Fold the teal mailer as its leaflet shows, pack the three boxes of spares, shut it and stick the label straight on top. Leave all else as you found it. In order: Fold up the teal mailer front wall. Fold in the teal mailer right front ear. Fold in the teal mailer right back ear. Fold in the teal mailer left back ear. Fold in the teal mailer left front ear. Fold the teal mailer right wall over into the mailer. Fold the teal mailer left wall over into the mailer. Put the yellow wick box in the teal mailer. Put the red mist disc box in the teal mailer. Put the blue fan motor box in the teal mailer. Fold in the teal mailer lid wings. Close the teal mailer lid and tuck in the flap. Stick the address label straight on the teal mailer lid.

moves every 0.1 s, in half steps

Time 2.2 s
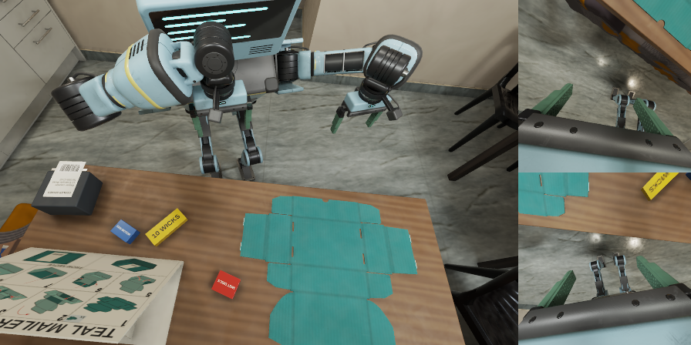C561 R483620351501600499403500475110e413597347 L577641372500600500403500476110e612621432

hold
R500496500 L500496500
R500488502e508504494 L500488502e500492500
R500478502e511502491 L500478502e498480502
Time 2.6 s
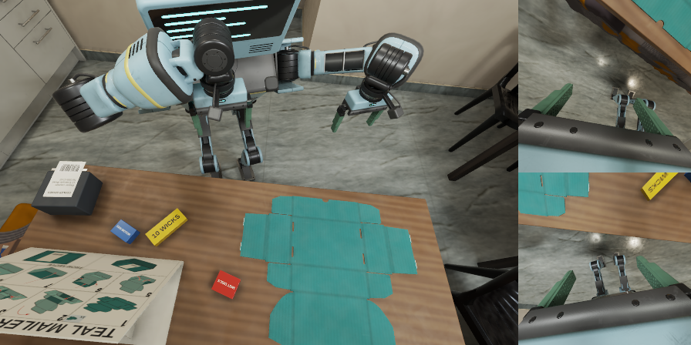C561 R483618351501600500403500475110e414597346 L578639373500600500403500476110e612620432

R500468502e512490493 L498468500e498468502
R498460502e508476500 L498460500e496460502
R500452502498500500500e504462508 L500452502e496456502
R500448500e503456512 L500448502498500500500e494454502
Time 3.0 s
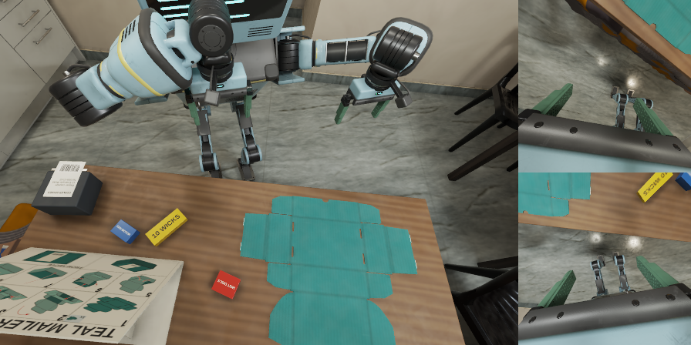C561 R483608352500600499403500475110e416592346 L577629373500600500403500476110e611612432

R500454500e501458510 L500454500e496456502
R500456500e499456510 L500456500e496456502
R500458498e499456510 L500458498e496456502
R500458500e498458508 L502458500e496456502
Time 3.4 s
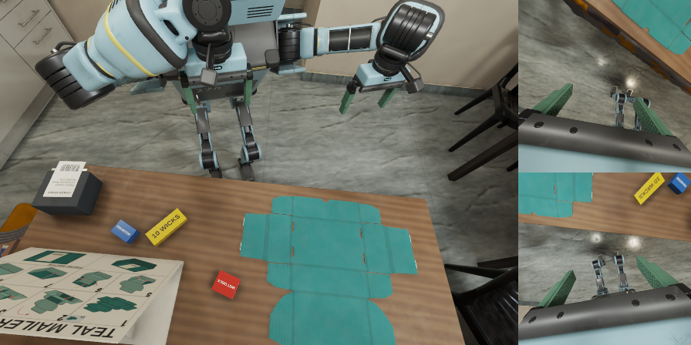C561 R483598352500600499403500475110e416582349 L577619373499600499403499476110e610602433

R500458500e498458508 L500458500e496456502
R500458500e498456508 L500456500e496456500
R500458500e498456508 L500456500e496456500
R500456500e498456508 L500456500e496456502
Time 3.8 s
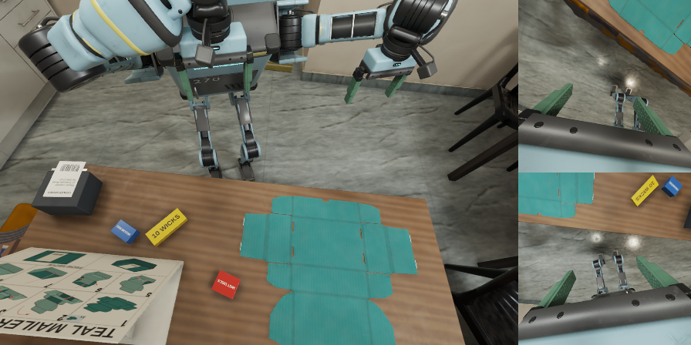C561 R483589352500600499403500475110e415573351 L577609373500600499403499476110e609592434

R502456500e498456508 L500458500e496454502
R500454500e501454510 L500454500e494452502
R500458498e498460508 L500458500e496458500
R500462500e498462506 L500462500e496462500
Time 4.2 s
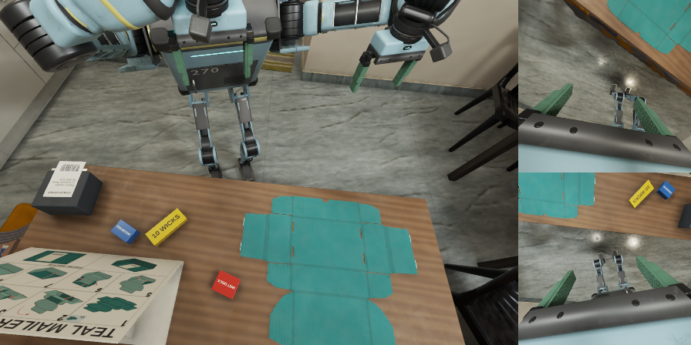C561 R483579352500600499403500475110e416563352 L577600373500600499403499476110e608583434

R500462500e498460506 L500462498e496460500
R500458500e500458508 L500458498e496456500
R500458500e500458508 L500458500e496456502
R500462500e500460506 L500460500e496460502
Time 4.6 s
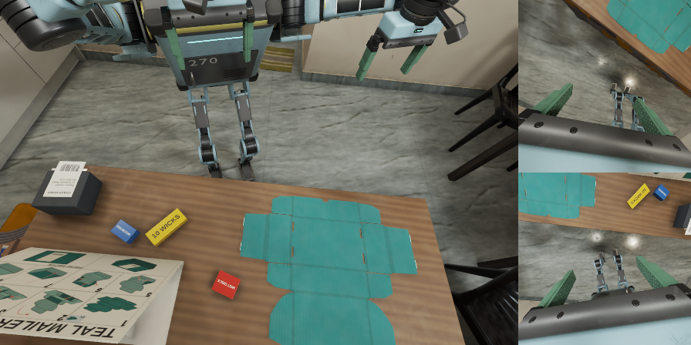C561 R483571352500600499403500475110e416554354 L577591373500600499403499476110e607573434

R502462498e498460506 L502462500e496460500
R502464498e498460506 L502464500e498460502
R500474498e496466502 L500474500502500500500e498464504
R500486498502500500500e496482500 L500486498e498478500
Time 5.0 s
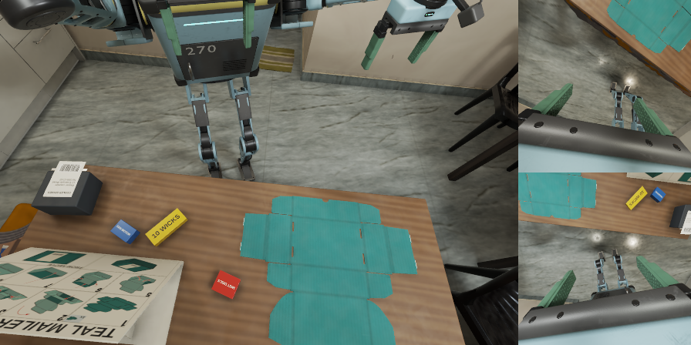C561 R483564351500600499403500475110e415546355 L577584373500600500403500476110e607565435

R500496498 L500498498
R500502498
hold
hold
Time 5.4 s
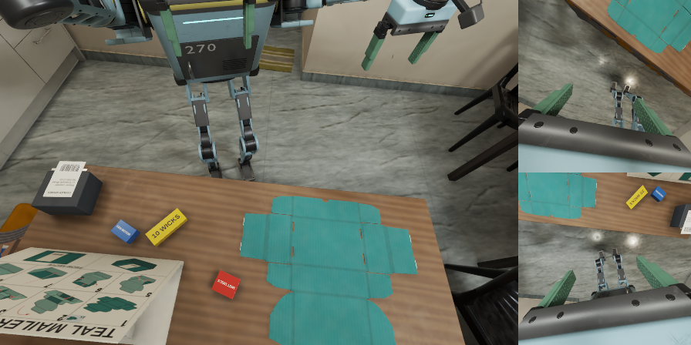C561 R483564351500600500403500475110e415546355 L578585372500600500403500476110e607564435

hold
hold
B500502499
B501504498
B502508496
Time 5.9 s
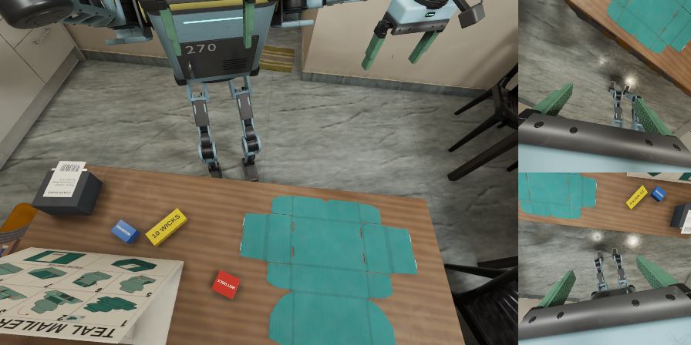C561 R483564351501600500403500475110e416545355 L578584372500600500403500476110e607564434

B503511495
B503514494
B504517492
B504520491
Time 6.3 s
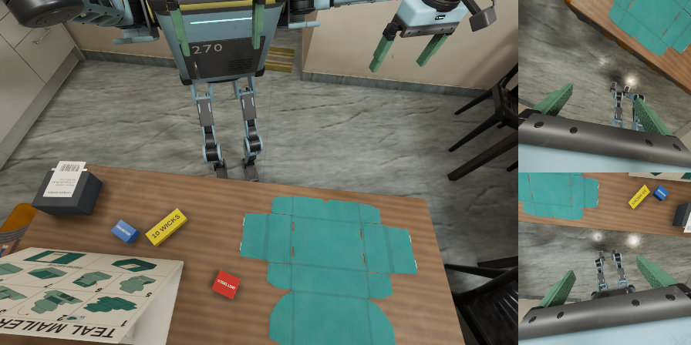C561 R488564351501600500403500477110e420545356 L582584370500600500402500478110e613564432

B505522489
B506525488
B506527487
B506529487
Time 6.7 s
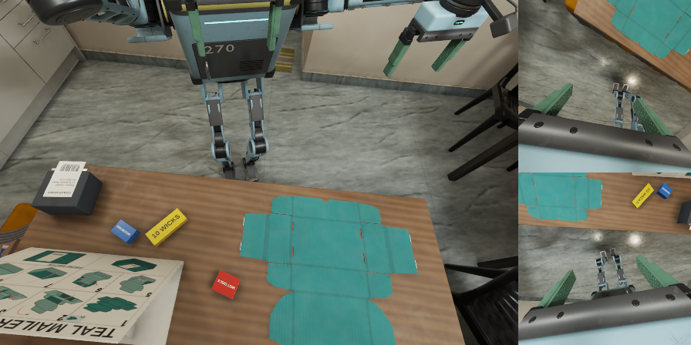C561 R495564350501600500402500480110e427545358 L590584366500600500402500481110e623564427

B507532485
B508534484
B508535483
B509536483
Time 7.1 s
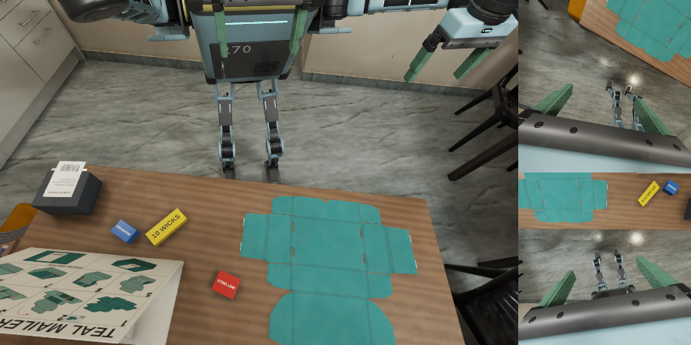C561 R505564349500600500401500485110e437545361 L601584361500600500401500486110e636564420

B509537483
B509538482
B509539482
B509539482
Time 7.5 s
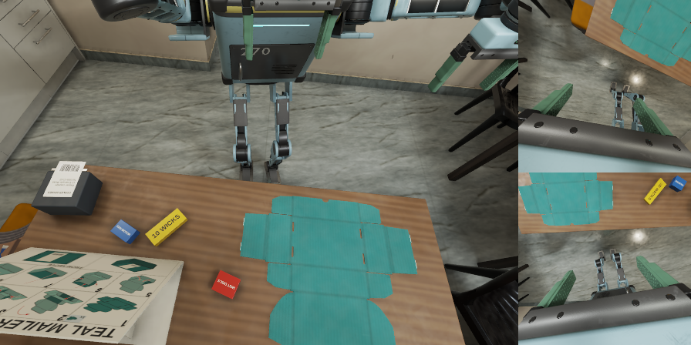C561 R516564348500600500400500490110e449545362 L612584354500600500400500491110e651564411

B509539482
B509539481
B509538482
B509537482
